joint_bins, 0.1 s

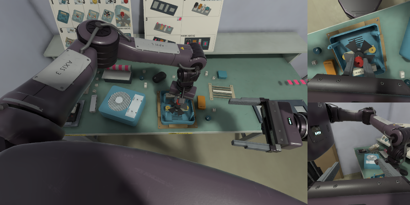R joints -44 68 43 132 -54 54 -139, 310 -168 362, -4 98 -21, 100 5 5, 110. L joints 86 3 -107 72 -72 2 154, 490 -27 113, 0 0 -100, 11 99 0, 24. Torso joints 809. Base. Camera 120 13 703, 49 12 -86, 24 -97 0

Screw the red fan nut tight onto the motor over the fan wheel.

128 128 128 128 128 128 128 255 127 128 127 128 129 127 128 43 128 128 128 128
